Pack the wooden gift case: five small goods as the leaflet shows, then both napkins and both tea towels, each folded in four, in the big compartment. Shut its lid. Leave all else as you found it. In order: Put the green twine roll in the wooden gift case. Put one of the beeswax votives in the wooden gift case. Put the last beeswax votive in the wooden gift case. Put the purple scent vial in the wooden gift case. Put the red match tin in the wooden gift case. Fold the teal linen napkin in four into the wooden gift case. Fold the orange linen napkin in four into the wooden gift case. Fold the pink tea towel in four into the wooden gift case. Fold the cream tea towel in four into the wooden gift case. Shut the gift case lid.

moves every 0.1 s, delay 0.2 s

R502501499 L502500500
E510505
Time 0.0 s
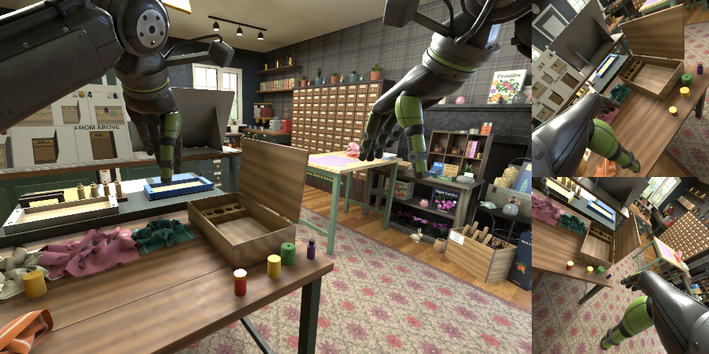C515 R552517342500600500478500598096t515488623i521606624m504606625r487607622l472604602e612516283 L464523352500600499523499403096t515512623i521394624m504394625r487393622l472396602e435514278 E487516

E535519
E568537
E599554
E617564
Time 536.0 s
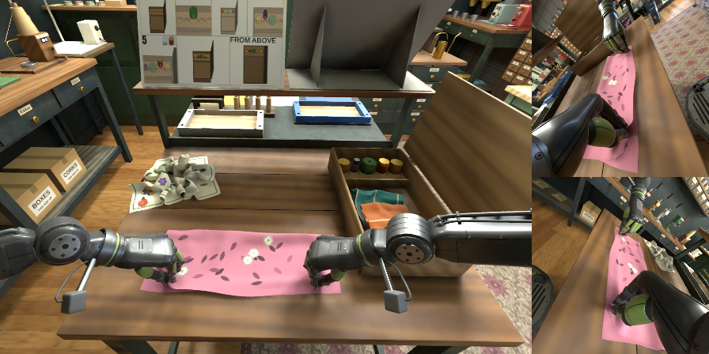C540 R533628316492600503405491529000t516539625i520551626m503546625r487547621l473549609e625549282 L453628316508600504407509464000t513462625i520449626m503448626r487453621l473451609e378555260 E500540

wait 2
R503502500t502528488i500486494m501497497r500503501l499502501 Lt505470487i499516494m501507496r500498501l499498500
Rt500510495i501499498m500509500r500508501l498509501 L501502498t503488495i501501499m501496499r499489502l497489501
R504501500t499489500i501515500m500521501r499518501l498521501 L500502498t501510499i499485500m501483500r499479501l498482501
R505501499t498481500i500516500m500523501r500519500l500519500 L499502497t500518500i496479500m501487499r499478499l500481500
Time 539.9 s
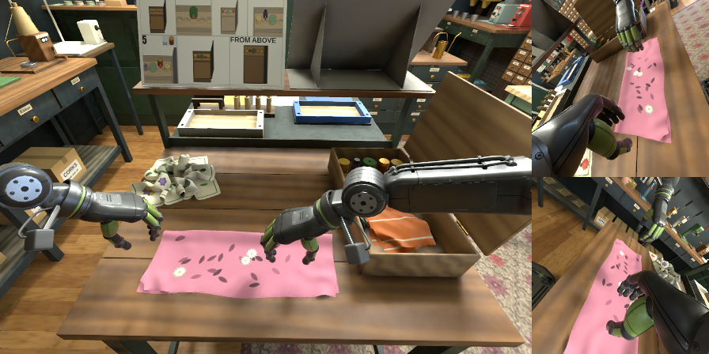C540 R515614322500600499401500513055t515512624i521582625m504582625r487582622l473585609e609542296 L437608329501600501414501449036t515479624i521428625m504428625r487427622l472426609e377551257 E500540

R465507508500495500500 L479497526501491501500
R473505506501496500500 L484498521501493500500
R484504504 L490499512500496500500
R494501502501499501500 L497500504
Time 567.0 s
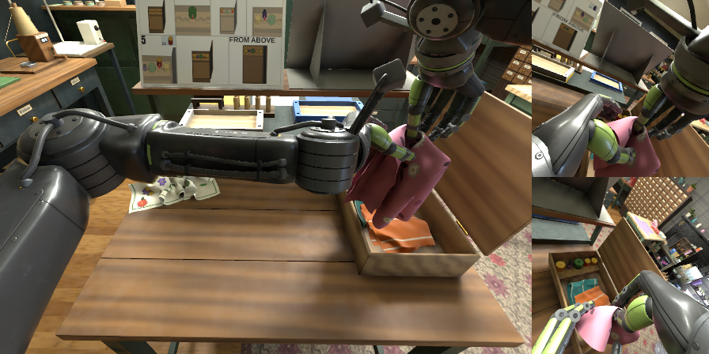C540 R571552346500600500582500557000t512533623i521546624m507548626r487547622l472549609e608507277 L559555341589541521523500403064t515493624i521414625m504413625r487412622l473415610e450541312 E500540

Lt500495500i500505500m500505500r500505500l499497498
Li500505500m500505500r500505500l499493498
Lt500496500i500505500m500505500r500505500l499492498
Lt500496500i500505500m500505500r500505500
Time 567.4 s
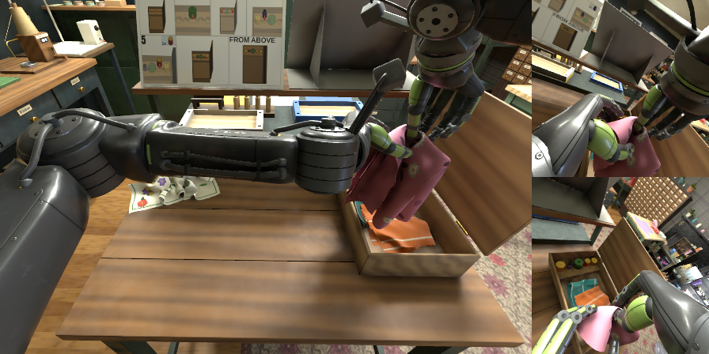C540 R571552346500600500582500557000t512533623i521546624m507548626r487547622l472549609e608507277 L559555341589541521523500403052t515487624i521421625m504420625r487418622l473418611e450541312 E500540

Lt500496500i500505500m500505500r500505500
Lt500496500i500505500m500505500r500506500
Lt500496500i500504500m500505500r500506500
Lt500496500i500505500m500505500r500506499
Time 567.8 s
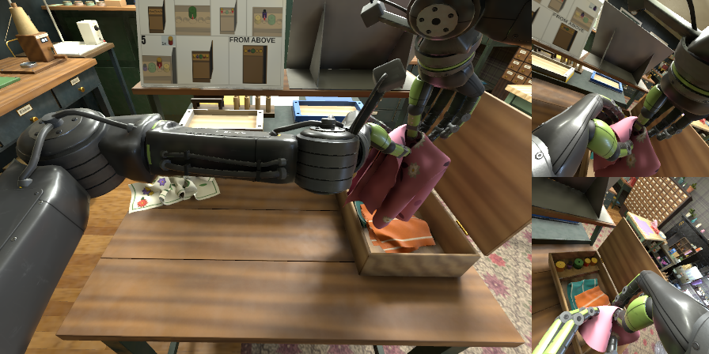C540 R571552346500600500582500557000t512533623i521546624m507548626r487547622l472549609e608507277 L559555341589541521523500403041t515483624i521427625m504426625r487424622l472410609e450541312 E500540

Lt500496500i500504500m500505500r500506500
Lt500496500i500504500m500505500r500506500
Lt499496500i500505500m500505500r500505500
Lt499496500m500505500r500506500
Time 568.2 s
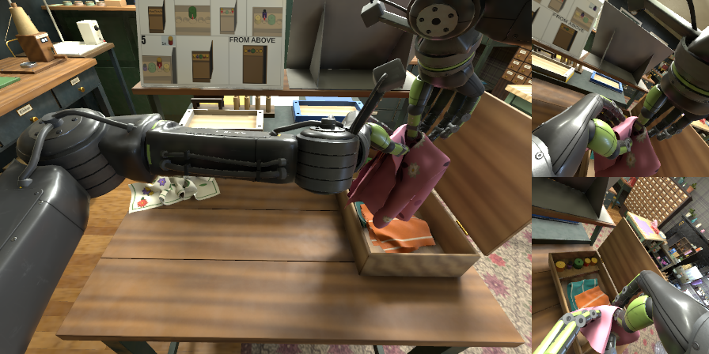C540 R571552346500600500582500557000t512533623i521546624m507548626r487547622l472549609e608507277 L559555341589541521523500403030t516478624i521433625m504432625r488432622l472410609e450541312 E500540

Lt500496500i500505500m500505500r500506500
Lt500496500i500505500m500505500r500505500
Lt500496500i500505500m500505500r500506500
Lt500496500i500505500m500505500r500506500
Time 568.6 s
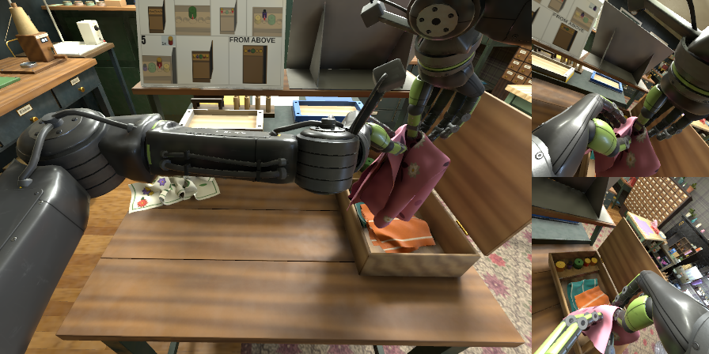C540 R571552346500600500582500557000t512533623i521546624m507548626r487547622l472549609e608507277 L559555341589541521523500403020t515473624i521438625m504439625r488439622l472410609e450541312 E500540

Lt500496500i500506500m500506500r500506500
Lt500496500i500506500m500506500r500506500
Lt500496500i500506500m500506500r500506500
Lt500495500i500507499m500506499r500506499
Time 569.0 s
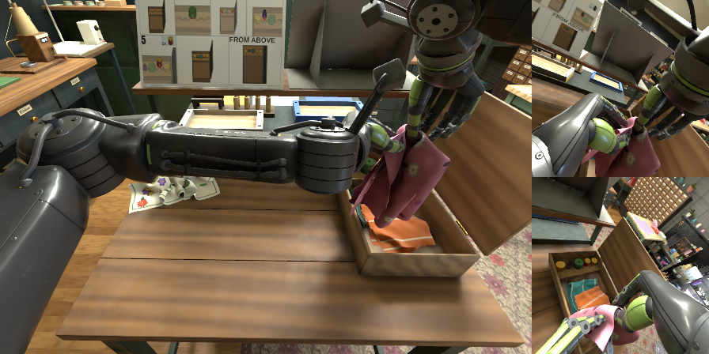C540 R571552346500600500582500557000t512533623i521546624m507548626r487547622l472549609e608507277 L559555342589541521523500403009t515469624i521444626m504445626r488446622l472410609e450541312 E500540

Lt500495500i500507498m500506499
Lt500493499
Lt500495499i500503499m500502499
Lt501484495i499508497m501505497
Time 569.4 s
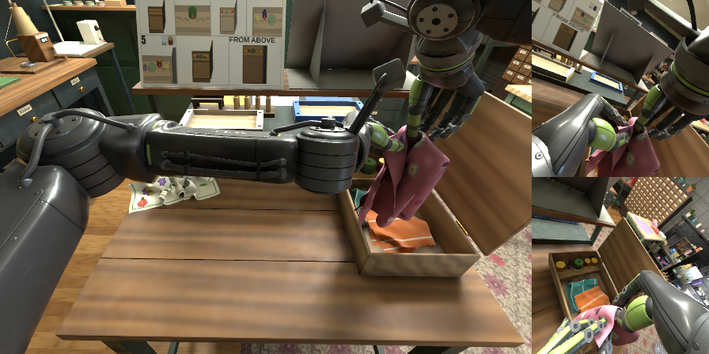C540 R571552346500600500582500557000t512533623i521546624m507548626r487547622l472549609e608507277 L559555342589541521523500403002t515468626i521450626m504450626r488453621l472410609e450541312 E500540

Lt502473489i498514494m501508495l500501500
Lt504467485i497518492m501510494
Ll500501500
Ll500502501
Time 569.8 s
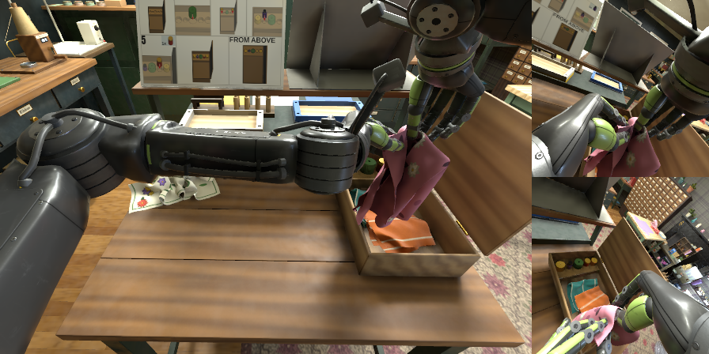C540 R571552346500600500582500557000t512533623i521546624m507548626r487547622l472549609e608507277 L559555342589541521523500403001t515466625i523450625m504450626r488453621l472411609e450541312 E500540

Lt503467485m501511495
Li497517492
Ll501499500
hold
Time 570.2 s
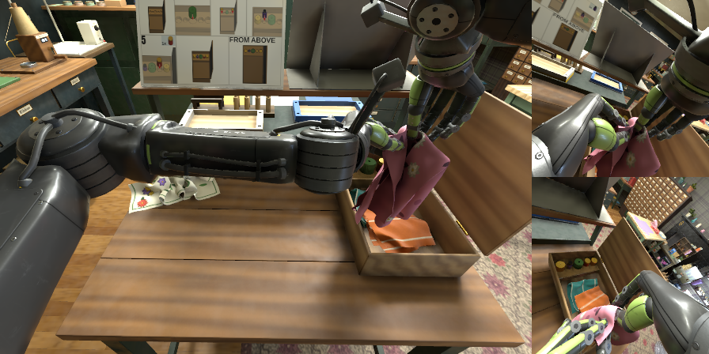C540 R571552346500600500582500557000t512533623i521546624m507548626r487547622l472549609e608507277 L559555342589541521523500403000t516466625i522451625m505450626r488453621l472413610e450541312 E500540

hold
hold
hold
hold
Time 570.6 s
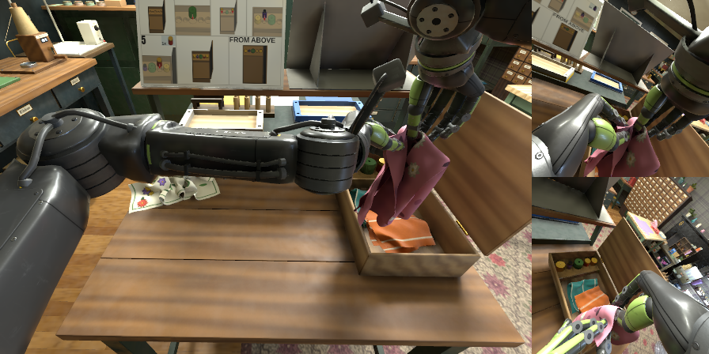C540 R571552346500600500582500557000t512533623i521546624m507548626r487547622l472549609e608507277 L559555341589541521523500403000t515466625i521451625m506450626r488453621l472412610e450541312 E500540

hold
hold
hold
hold
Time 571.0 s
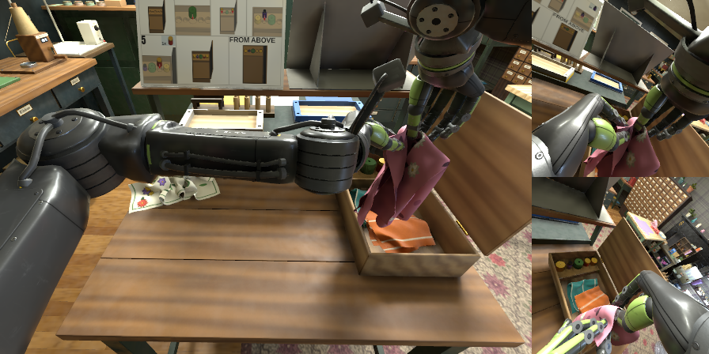C540 R571552346500600500582500557000t512533623i521546624m507548626r487547622l472549609e608507277 L559555341589541521523500403000t515466625i521451625m506450626r488453621l472412610e450541312 E500540

hold
hold
hold
hold
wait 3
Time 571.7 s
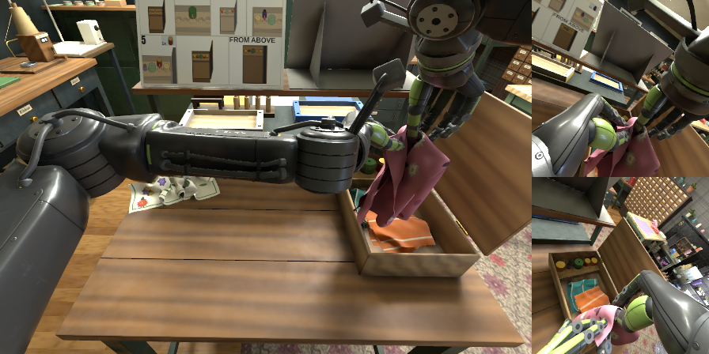C540 R571552346500600500582500557000t512533623i521546624m507548626r487547622l472549609e608507277 L559555341589541521523500403000t515466625i521451625m506450626r488453621l472412610e450541312 E500540

hold
R503501498500498500500 L503500499500501500500
R504501498500495500500 L504500499500502500500
R506500497500491500500 L505500499500504501500
R508501496500488500500 L506500499500505501500
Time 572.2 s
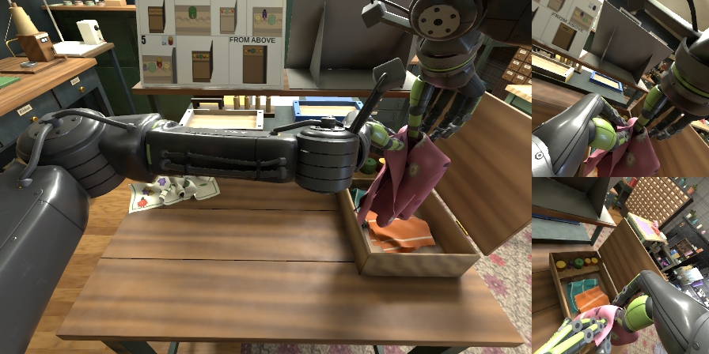C540 R571552346500600500581500558000t512533623i521546624m507548626r487547622l472549609e609507277 L559555342589541520522500402000t515466625i521451625m506450626r488453621l472412610e450541312 E500540

R509501495501487500500 L507500500500505500500
R508501495501487500500 L507501500500504500500e491497499
R508501495500487500500 L507501499500504501500
R508500496500487500500 L507500498500505501500
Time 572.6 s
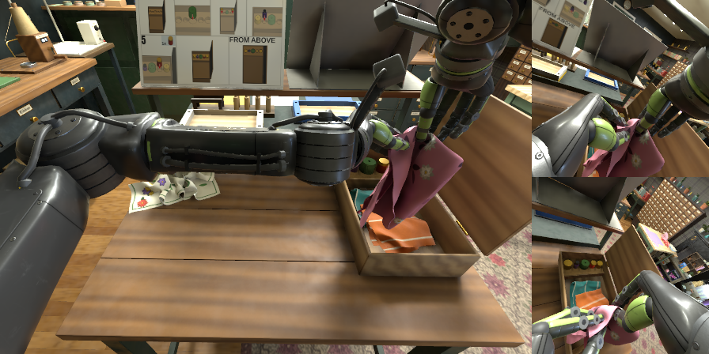C540 R574552345500600500570500572000t512533623i521546624m507548626r487547622l472549609e614510273 L562555341590541514515500401000t515466625i521451625m506450626r488453621l472412610e450542312 E500540

R508500496500487501500 L507500499500505500500
R508501496500488501500 L506501500500505500500
R508501495500488500500 L507502499500505501500
R508501495501487500500e506502493 L507502499500505501500
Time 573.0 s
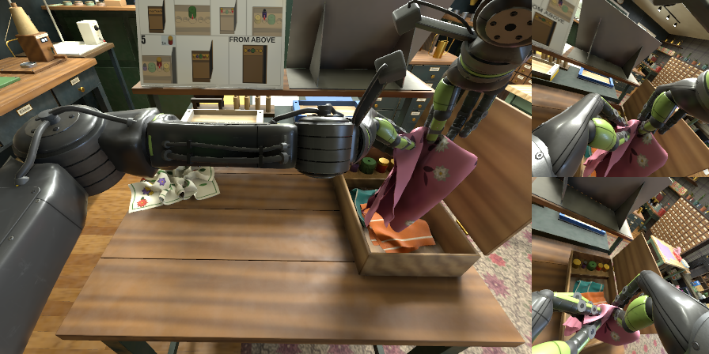C540 R577551344500600500555500584000t512533623i521546624m507548626r487547622l472549609e620514269 L564554341591541508508500400000t515466625i521451625m506450626r488453621l472412610e450540312 E500540

R508502495501487500500 L507501499500505501500
R508503495500487500500 L506502499500504501500
R508503494500487500500 L507503499500504501500
R508503494500487500500 L507502499500504501500
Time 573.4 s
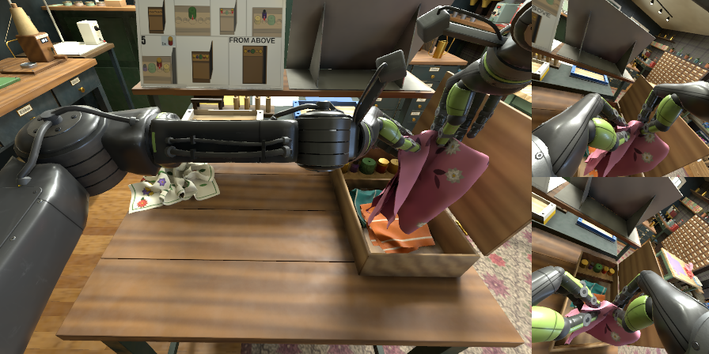C540 R579552342500600500538500593000t512533623i521547624m507548626r487547622l472549609e626518264 L566555341590543501501500400000t515466625i521451625m506450626r488453621l472412610e451540312 E500540

R508504494500487500500 L507502498500504501500
R508504494500487500500 L507503498500505501500
R508504494500487500500 L508503498500505501500
R508504494500487501500 L508503498500504501500
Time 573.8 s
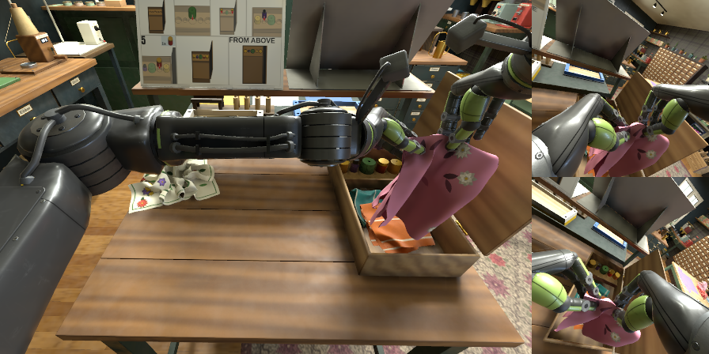C540 R582553340500600500519500598000t513533623i521547624m507548626r487547622l472549609e630524260 L569556340590544495495500400000t515466625i521451625m506450626r488453621l472412610e452540311 E500540

R508504494500487501500 L508503498500504501500
R508503494500487500500 L508503498501505501500
R508504494500487500500 L507503498501505501500
R508504494500488500500 L507504498500504501500
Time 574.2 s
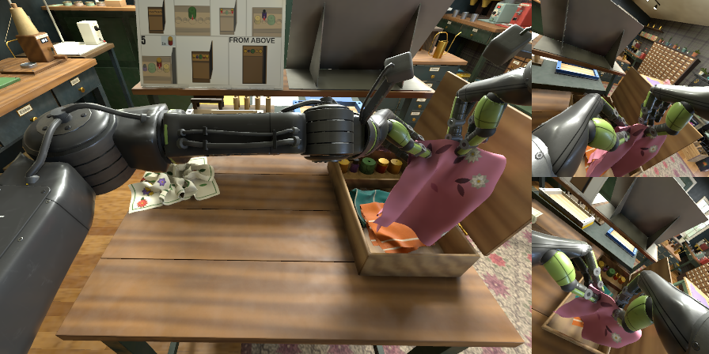C540 R585554338500600500500500600000t513533623i521547624m507548626r487547622l472549609e634530256 L572557339588545489488499401000t515466625i521451625m506450626r488453621l472412610e453540311 E500540

R507503495500490500500 L506503499500503501500
R506502496500492500500 L505502499500502501500
L503501499500501501500
hold
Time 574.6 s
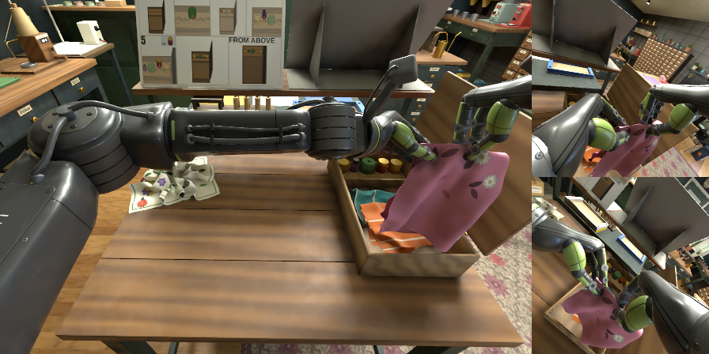C540 R587555336500600500483500599000t513533623i521547625m507548626r487547622l472549609e636534253 L574558339587546484482500402001t515466625i521451625m506450627r488453621l472412610e455539311 E500540

R501501498 L500501500
hold
hold
hold
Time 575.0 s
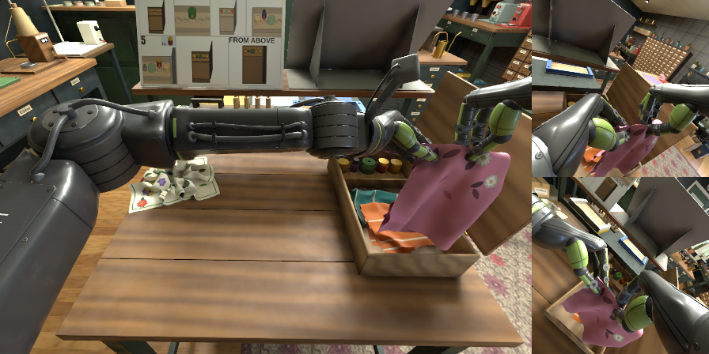C540 R588555336500600500481500598000t513534623i521547625m507548626r487547622l472549609e636535252 L574558338587547483481500402001t515466625i521451625m506450627r488453621l472412610e456538311 E500540

hold
hold
hold
hold
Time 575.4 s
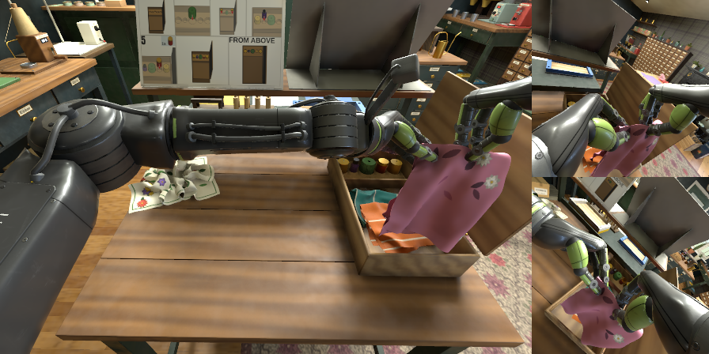C540 R588555336500600500481500598000t513534623i521547625m507548626r487547622l472549609e636535252 L574558338587547483481500402001t515466625i521451625m506450627r488453621l472412610e455538311 E500540

hold
hold
hold
hold
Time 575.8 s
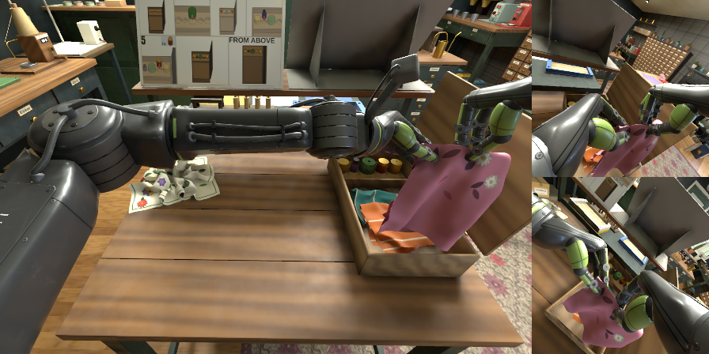C540 R588555336500600500481500598000t513534623i521547625m507548626r487547622l472549609e636535252 L574558338587547483481500402001t515466625i521451625m506450627r488453621l472412610e455538311 E500540

hold
hold
hold
hold
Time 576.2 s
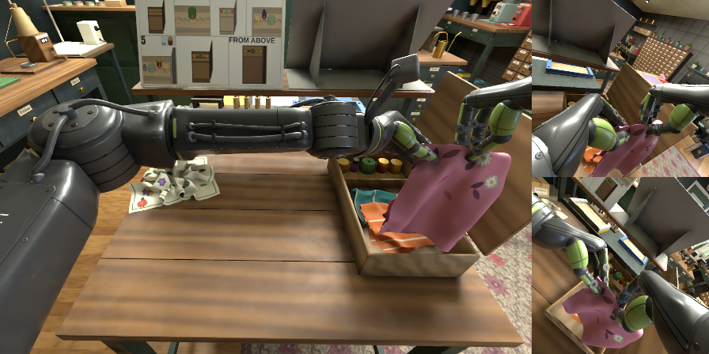C540 R588555336500600500481500598000t513534623i521547625m507548626r487547622l472549609e636535252 L574558338587547483481500402001t515466625i521451625m506450627r488453621l472412610e455538311 E500540

hold
hold
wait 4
R502503500501499500500 L501504500501498500500e493499500
R502506502501497500500 L502506500502495501500
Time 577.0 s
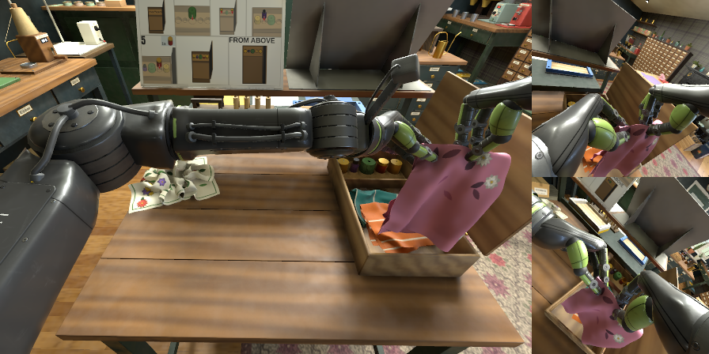C540 R588555336500600500481500598000t513534623i521547625m507548626r487547622l472549609e636535252 L574558338587547483481500402001t515466625i521451625m506450627r488453621l472412610e455538311 E500540

R503509503500496500500 L502509500504493501500
R504510504500495501500 L503511500505491501500
R503512505500495501500 L503512500505490501500
R503513504500495500500e497495505 L504513499505490501500
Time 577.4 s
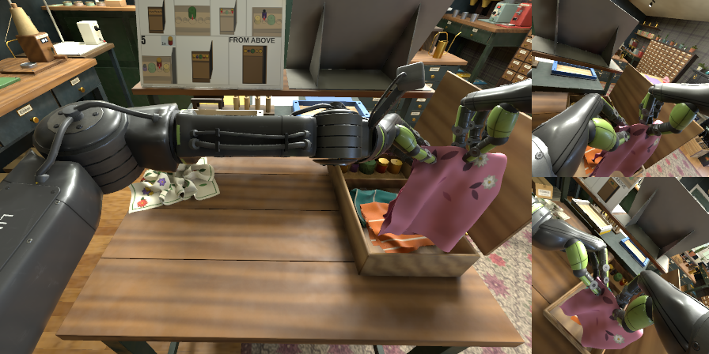C540 R588557337500600500478500598000t513534623i521548625m507548626r487547622l472549609e636535253 L574560339587548490487503401001t516466625i521451625m506450627r488453621l472412610e457540311 E500540

R503515503500496500500 L503515498506492502500
R502516501500497500500 L503517498507495503500
R502519500 L502519498508497503500e496521502
R501521499 L502521498507499504500e495524502
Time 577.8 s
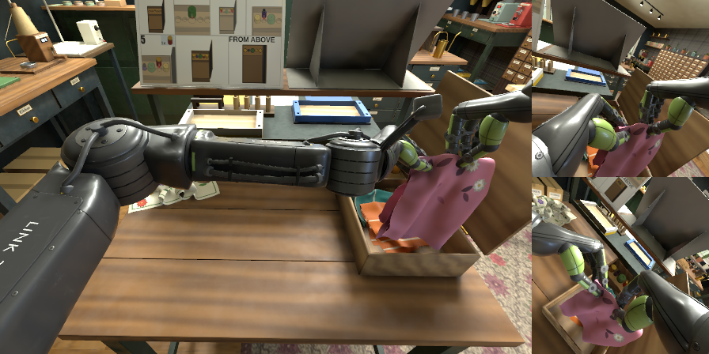C540 R589562339500600500471500596000t513534623i521547625m507548626r487547622l472549609e636536252 L575565340586550506500511401001t516466625i521451625m506450627r488453621l472412610e461545312 E500540

R501521501e499498503 L502521500507499504500e496521501
R502521503e498499506 L502521503507499504500e496521500
R502519507501501500500 L501520507506500504500e494519500
R501518510500502500500 L501518510505500504500e493516500
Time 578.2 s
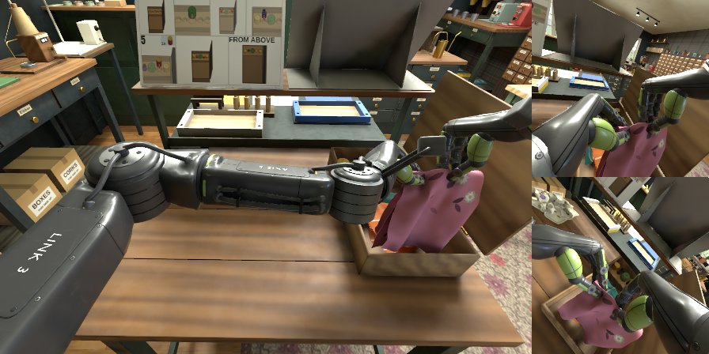C540 R589571340500600500470500595000t513534623i521547625m507548626r487547622l472549609e637539252 L575574340584553513502521402000t516466625i521451625m506450627r488453621l472412610e463554312 E500540

R501516512 L501516513505500504500e494518499
R502515513500501500500 L502516513504500504500e494514499
R502514514501501500500 L502515514504500503500e496505500
R501515514501502500500 L501516514504500503500e495505500
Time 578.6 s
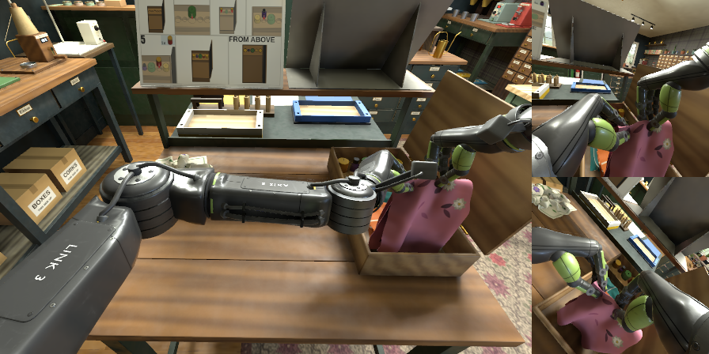C540 R589578344500600499472500596000t513534623i521548625m507548626r487547622l472549609e636539255 L575581344580557518500529404000t516466625i521451625m506450627r488453621l472412610e463562311 E500540

R501514514500502500500 L501514514504500503500
R502514514500502500500 L501514514e496511499
R502514514 L501515514502499502500e497516498
R502514515501502501500 L501515515502499502500e498514498
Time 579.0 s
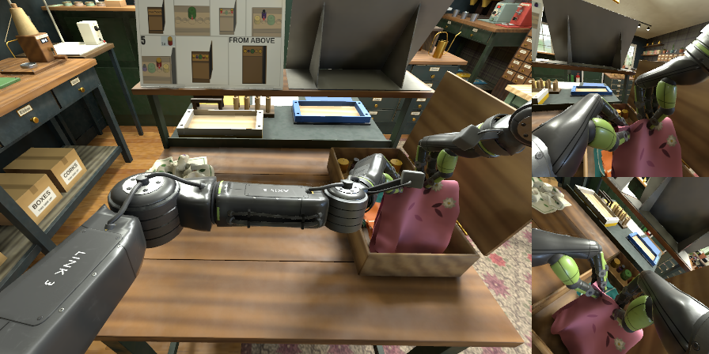C540 R589585350500600500474500597000t513534623i521548625m507548626r487547622l472549609e635538260 L576588350578559521499535406000t516466625i521451625m506450627r488453621l472412610e464565311 E500540

R501513515501502501500 L501514515502499502500
R501513515500502500500 L501514515502499502500
R502513515500502500500 L501515514502499502500
R502513515500502500500 L501514514502499502500
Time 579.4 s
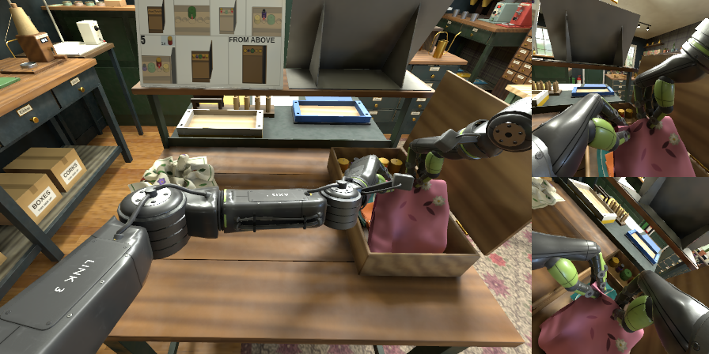C540 R589590357499600500477500597000t513534623i521548625m507548626r487547622l472549609e632538265 L576593357576561523498537407000t516466625i521451625m506450627r488453621l472412610e466571309 E500540

R502513514501502500500 L501514515502499502500
R501513514501502500500 L501515515502499502500
R502514515 L501515514502499501500
R502513515500501500500 L501514514502499501500e503503499
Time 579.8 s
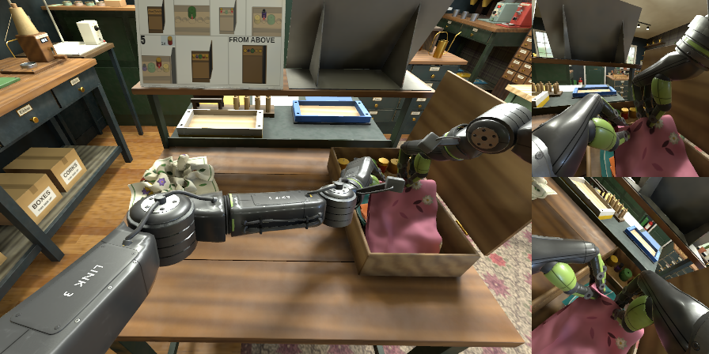C540 R589596364500600500480500598000t513534623i521548625m507548626r487547622l472549609e629538271 L576599364574562525498539408000t516466625i521451625m506450627r488453621l472412610e469573308 E500540

R501511512 L501511512502499501500
R501507508500501500500 L501508508501499501500
L501505503
R501501500
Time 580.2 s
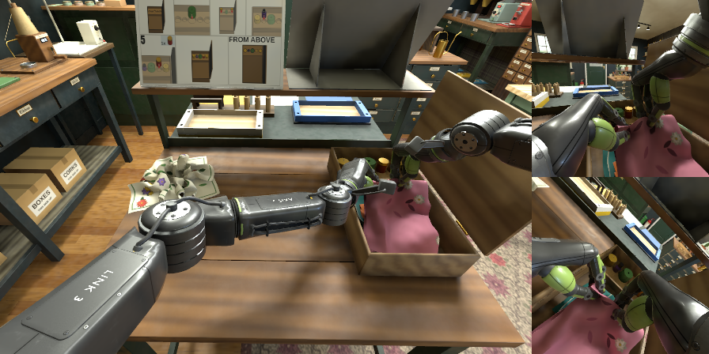C540 R589602370500600500481500598000t513534623i521548625m507548626r487547622l472549609e626540277 L576604370573562528499542409000t516466625i521451625m506450627r488453621l472412610e472575306 E500540

hold
L501501500
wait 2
R502500499
hold
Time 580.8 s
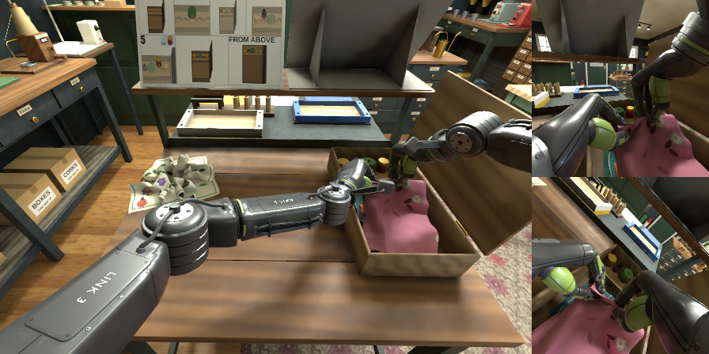C540 R589603371500600500482500598000t513534623i521548625m507548626r487547622l472549609e625540278 L576605371573563528499542409000t516466625i521451625m506450627r488453621l472412610e473576306 E500540

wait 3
Lt502474489i499511495m498506495r499495501l499498499
Lt500493496i500494500m498492498r499487502l500506501
Lt499510499i500479501m498481499r499480501l502514500
Lt499515500i500481500m500484499r499481501l502513499
Lt499517501i500485499m500487499r500490499
